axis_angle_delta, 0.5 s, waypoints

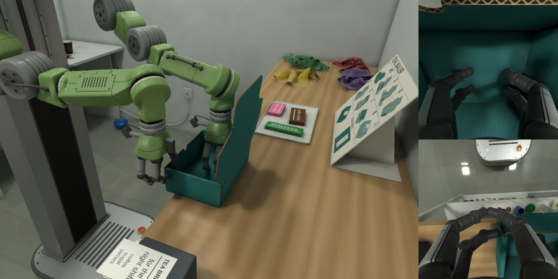R 447 -145 849, 0 1 -100, 3 100 1, 0, tips 19 -8 146, 18 5 146, -18 46 150, -18 13 133. L 547 28 818, 1 -1 -100, 5 100 -1, 51, tips 18 33 147, 18 -34 146, -18 -34 147, -18 34 146. Base. Camera 782 -632 1317, -32 80 -51, 92 38 2

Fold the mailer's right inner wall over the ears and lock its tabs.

right position: 0.1 -0.7 0.0; rotation: -0.32 0.51 -0.80 0.5; gripper: 0.0; thumb: 0.0 0.2 -0.1; index: 0.0 -0.3 -0.2; middle: 0.0 -2.3 -0.2; ring: 0.0 0.9 -0.9
left position: -0.4 0.2 -2.1; rotation: 0.33 0.69 0.64 1.3; gripper: 6.2; thumb: 0.1 0.0 0.0; index: 0.0 -0.9 0.2; middle: 0.0 0.0 0.0; ring: 0.0 0.5 0.2
base: 0.0 0.0 0.0
